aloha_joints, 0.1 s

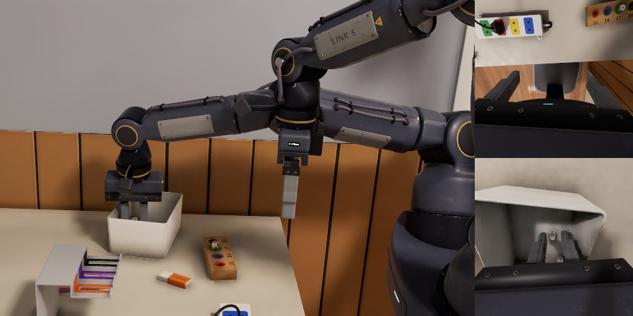R joints -21 85 -63 35 37 75 76, 683 -154 34, 2 -13 -99, 98 17 0, 23. L joints -36 22 -4 107 -17 63 42, 374 55 216, 0 0 -100, 0 -100 0, 110. Torso joints 529. Camera 387 1010 604, 7 -94 -33, -99 -10 5
[-0.624, 0.382, -0.065, 1.863, -0.304, 1.108, 0.727, 1.00, -0.373, 1.485, -1.102, 0.606, 0.645, 1.306, 1.334, 0.21, 0.529]

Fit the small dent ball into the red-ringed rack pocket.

[-0.624, 0.382, -0.065, 1.863, -0.304, 1.108, 0.727, 1.00, -0.373, 1.484, -1.101, 0.607, 0.646, 1.302, 1.332, 0.21, 0.529]
